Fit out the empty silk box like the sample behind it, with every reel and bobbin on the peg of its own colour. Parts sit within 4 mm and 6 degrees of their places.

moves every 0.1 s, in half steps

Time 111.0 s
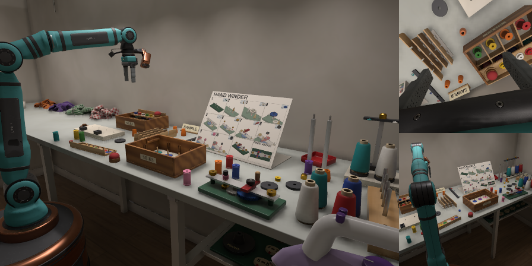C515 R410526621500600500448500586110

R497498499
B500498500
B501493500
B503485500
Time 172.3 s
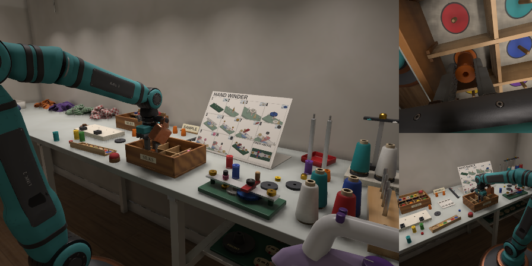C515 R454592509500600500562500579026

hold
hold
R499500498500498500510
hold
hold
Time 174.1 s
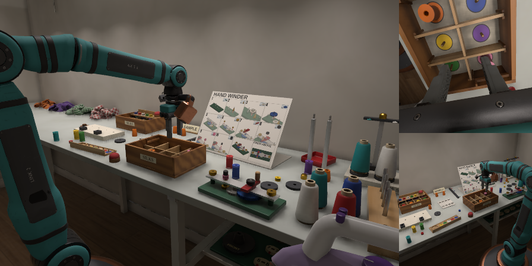C515 R482571506499600500562500579048

R648500479
R647500480
R647502480
R647508480
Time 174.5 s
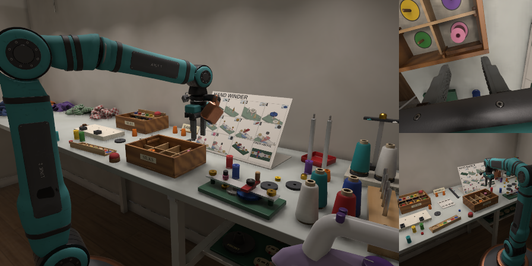C515 R505571503499600500562500579048

R642522480
R636542481
R610556483
R579562487
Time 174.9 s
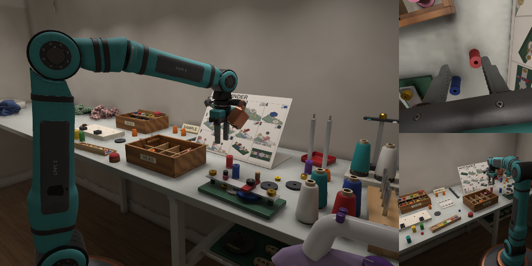C515 R527577500499600500562500579048

R543550492
R519530497
R504512500
hold
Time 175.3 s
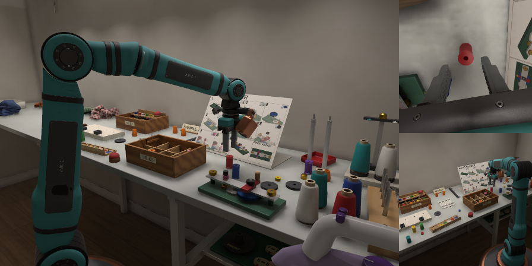C515 R533583499500600500562500579048

hold
hold
R499514498
R499530498
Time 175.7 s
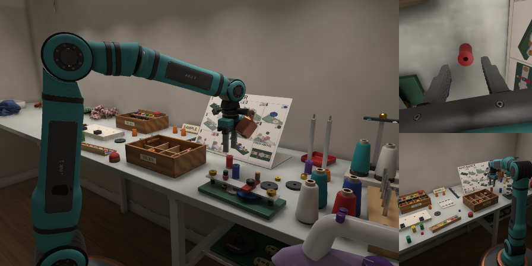C515 R533584499500600500562500579048

R500546500
R498552501
R498546501
R497538499
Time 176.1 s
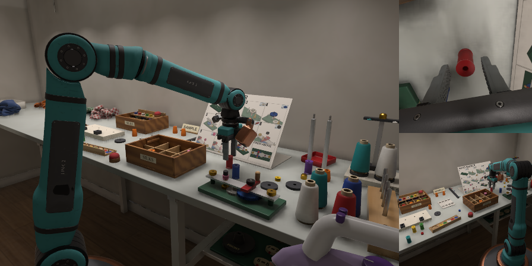C515 R533592499500600500562500579048

R497524499
R497514499
hold
hold
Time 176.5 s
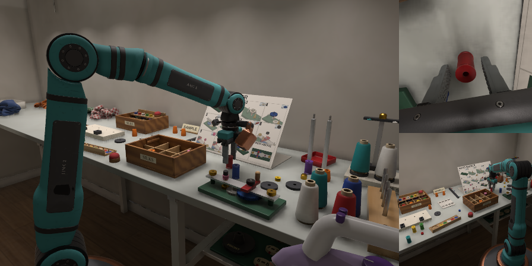C515 R533595499500600500562500579048

hold
R500498500500498500460
R500498500500498500460
R499498498500500500460
R497498499500500500490
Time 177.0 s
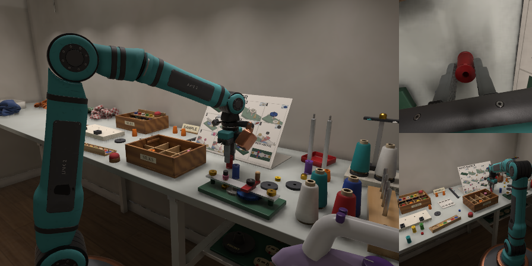C515 R533595499500600500561500579027

R497486499500500500490
R496466500500500500490
R483438502
R465410506
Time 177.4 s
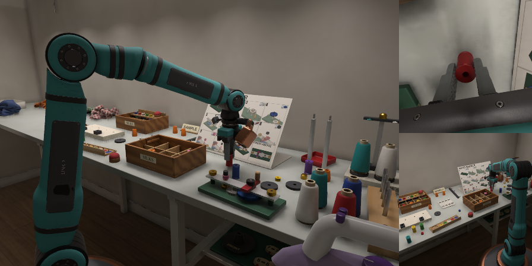C515 R533592499500600500562500579027

R441396512
R421396517
R403408520
R390422522
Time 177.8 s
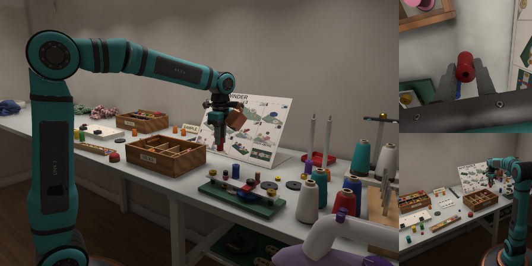C515 R522576502500600500562500579027

R380436524
R374450525
R370462527
R366474527
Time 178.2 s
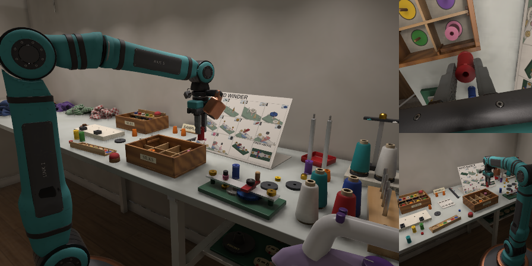C515 R502567506501600500562500579027

R364484528
R364492528
R364498528
R364502528
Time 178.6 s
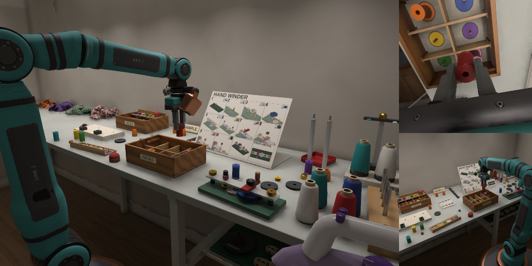C515 R481565511501600500562500579027

R364506528
R364508528
R366512527
R368516526
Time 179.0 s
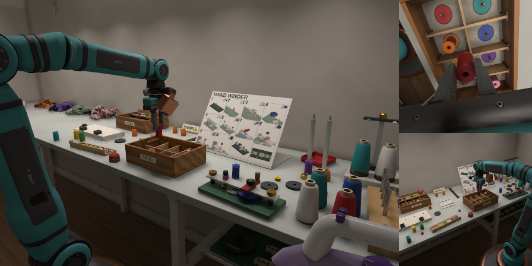C515 R459566516501600500562500579027

R384522523
R409524519
R441522512
R470514506
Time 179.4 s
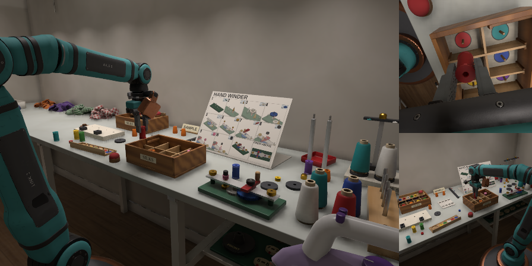C515 R444569519501600500562500579027

hold
hold
hold
hold
R499516498
